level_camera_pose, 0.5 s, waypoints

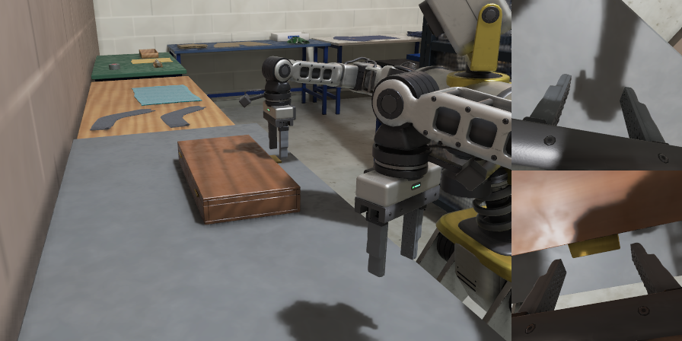R 51 387 1254, 0 100 0, -27 1 96, 76. L 173 328 572, 0 100 0, -78 0 -62, 58. Base. Camera 470, -1 34 94, 100 2 0
R513597564500600500473501596076 L543582393500600500422500438058 B500500500

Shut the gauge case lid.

R513576564500600500473500596076
